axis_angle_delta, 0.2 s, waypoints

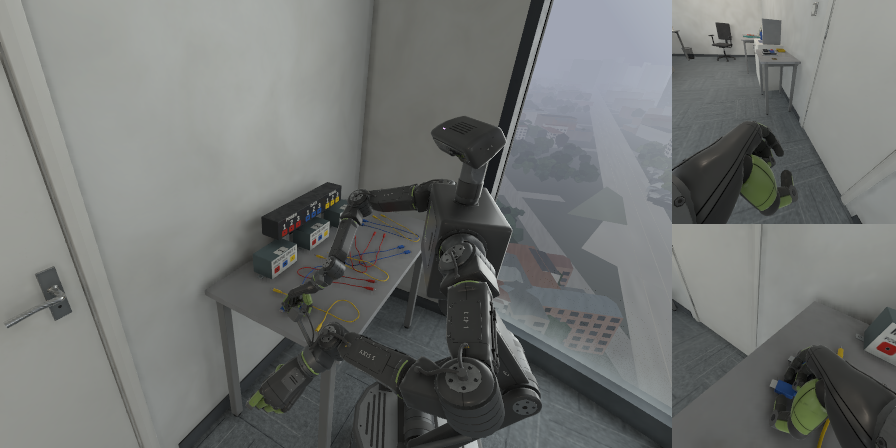R 501 7 746, 5 40 -91, 99 -12 1, 13, tips 18 27 106, 17 66 107, 6 43 74, -10 40 66, -21 39 60. L 475 427 901, 60 -22 -77, -35 -94 0, 11, tips 17 -28 106, 18 -66 108, 6 -43 74, -10 -40 66, -22 -39 60. Base. Camera 255 921 1609, 12 -88 -46, -99 -16 5

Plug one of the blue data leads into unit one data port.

right position: 0.0 0.0 -0.3; rotation: -0.66 0.69 -0.29 0.2; gripper: 0.7; thumb: -0.1 0.4 0.1; index: 0.0 -0.4 0.1; middle: 0.0 0.1 0.0; ring: 0.0 0.0 0.0; little: 0.0 0.0 0.0
left position: 0.0 0.0 0.0; gripper: 1.2; thumb: 0.0 0.0 0.0; index: 0.0 0.0 0.0; middle: 0.0 0.0 0.0; ring: 0.0 -0.1 -0.1; little: 0.1 0.0 -0.1
base: 0.0 0.0 0.0
